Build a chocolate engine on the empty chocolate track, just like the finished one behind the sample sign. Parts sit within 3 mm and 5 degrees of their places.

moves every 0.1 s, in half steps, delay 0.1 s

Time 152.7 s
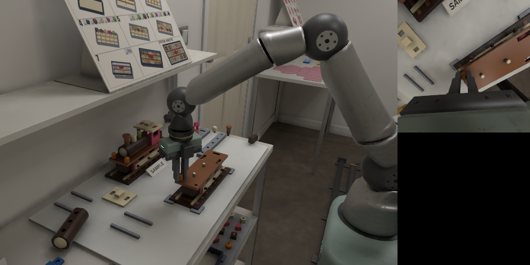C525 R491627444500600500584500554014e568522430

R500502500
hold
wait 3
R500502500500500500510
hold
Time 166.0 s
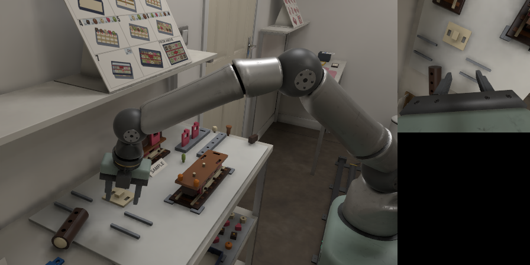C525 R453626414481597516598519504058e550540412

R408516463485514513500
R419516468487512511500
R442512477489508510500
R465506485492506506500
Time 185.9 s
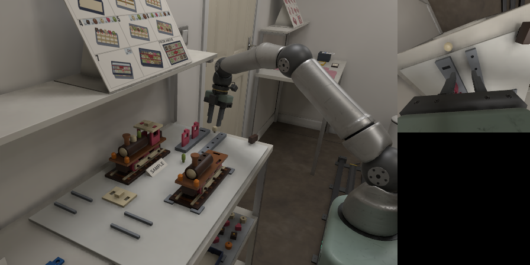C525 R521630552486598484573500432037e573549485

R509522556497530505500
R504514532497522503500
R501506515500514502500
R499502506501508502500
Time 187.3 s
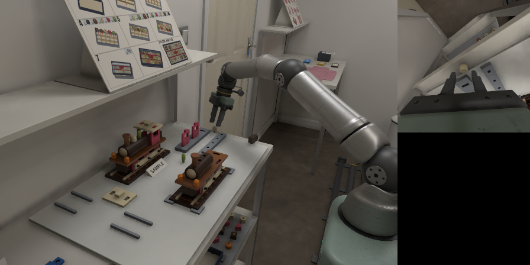C525 R523637566478597486553500415037e575560494

R497528497
R499520498
R500510500
hold
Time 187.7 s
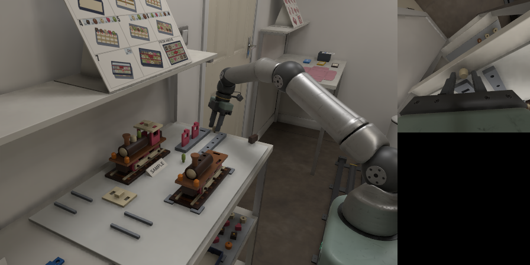C525 R523642565478597486554500416037e574562495

hold
R500500500500500500478
hold
hold
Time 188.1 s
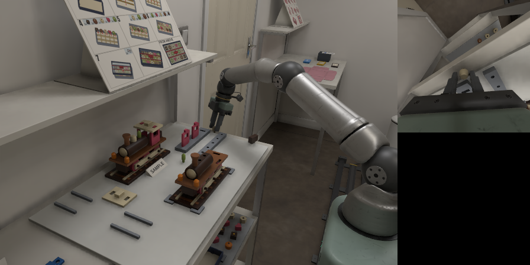C525 R523642565478597486553500416029e574562495

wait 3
R500494500
R500486500
R499470496500498500500
R499460487500496500500
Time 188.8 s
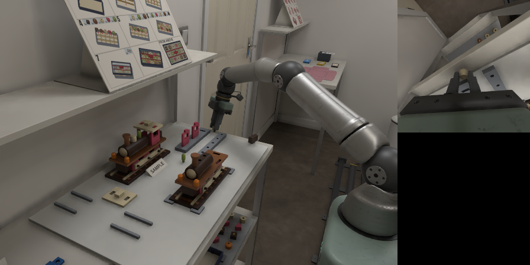C525 R523641565478597486553500416021e574562495

R494452459500488500500
R489450429500482500500
R485452410500478500500
R485460404498478500500
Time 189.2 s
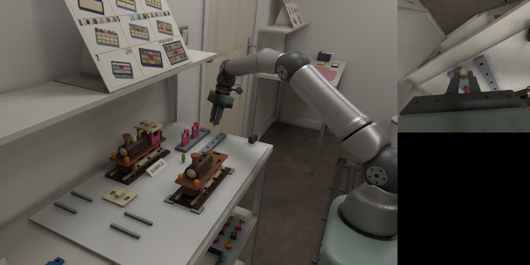C525 R521631557479597485560500420021e574551488

R485466402498480500500
R483470401500482500500
R483472401500482498500
R483472401499482498500
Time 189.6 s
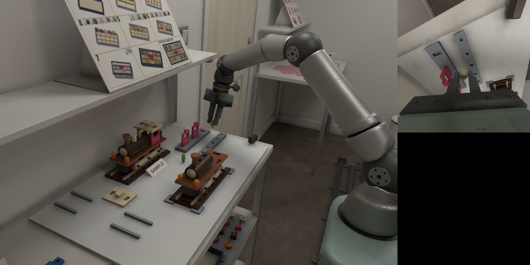C525 R518623535481597482572501430021e575536474

R484474399498482500500e517456449
R484476399498484500500
R484478399500484500500
R484478399500482500500
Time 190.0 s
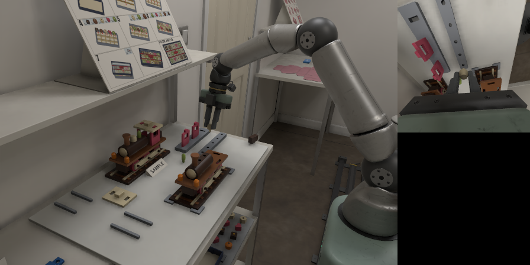C525 R514617513485597479580500440021e578526462

R484480399500482500500
R484482399498484500500
R484484399498484500500
R484484399500482500500
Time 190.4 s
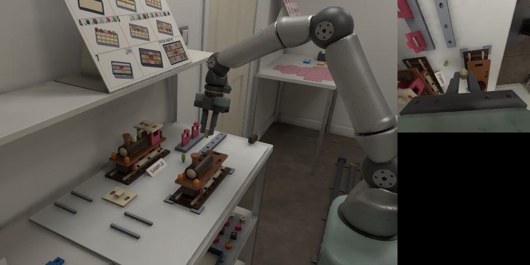C525 R511613491487597478587500451021e582519451

R482488397500480500500
R484492399498478500500
R486496408498478500500
R489500421500480500500
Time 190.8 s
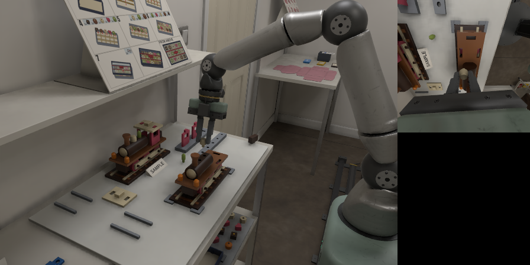C525 R507610468491597476594500465021e584515442

R492504442500484500500
R494506466500488500500
R497504487
hold
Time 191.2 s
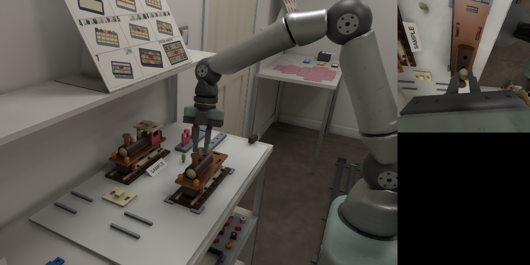C525 R505611455494597475597500477021e584515439

R500500500
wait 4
R500502500
R500506500
R500508500
R500510502
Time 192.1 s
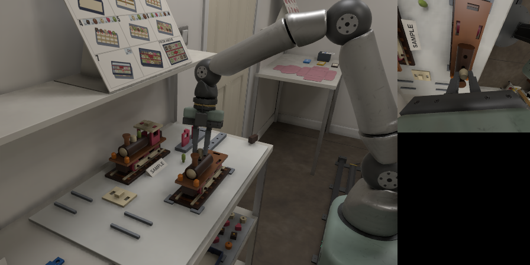C525 R505612455494597475597500478021e584515439

R500510502
R500510500
R500512500
R500516500
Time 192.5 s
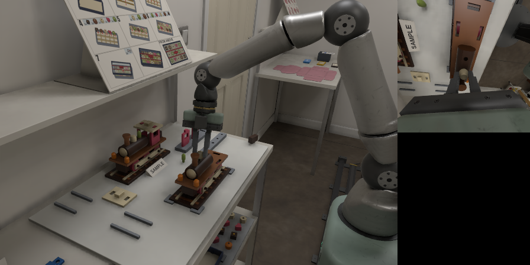C525 R505614455494597475597500478021e583515439

R500512500
R500506500
hold
hold
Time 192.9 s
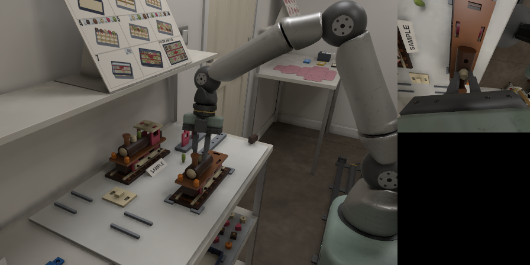C525 R505616455494597475597500478021e582516440

hold
R500500500500500500510
hold
hold
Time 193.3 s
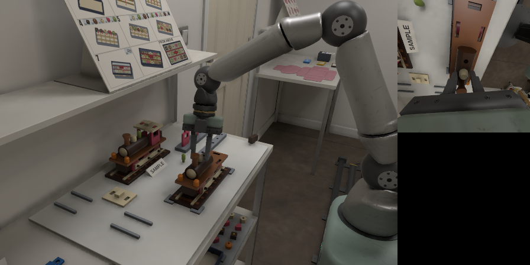C525 R505616455494597475597500478031e582516440

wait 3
R502494500
R501484502
R501470506
R499460514502500499500
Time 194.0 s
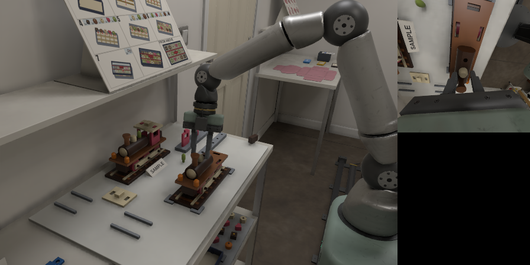C525 R505614455494597475597500478031e582515439

R489468545516500496500
R477486575529500493497
R469516593533500492500
R467538599532500494500
